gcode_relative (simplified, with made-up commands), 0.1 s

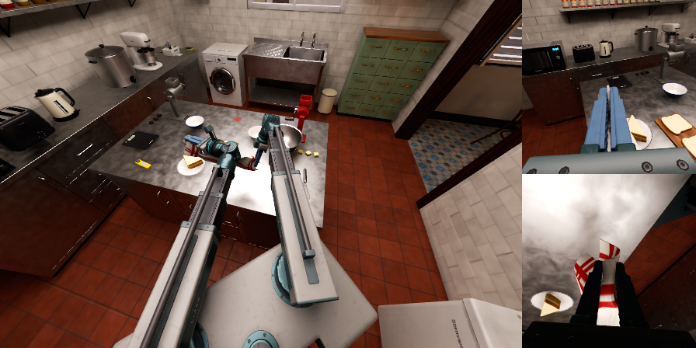R 581 -320 211, 0 35 -94, -91 39 15, 17. L 694 -58 401, 87 48 -14, 49 -87 1, 3. Camera 28 -39 891, 54 -31 -78, -49 -87 0

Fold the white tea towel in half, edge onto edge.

T1 G91 G1 X-12.0 Y-0.3 Z-1.9 A-2.3 B2.4 C-0.8 S0.0
T2 G91 G1 X-0.2 Y4.8 Z-20.2 A-2.6 B4.2 C0.9 S0.3
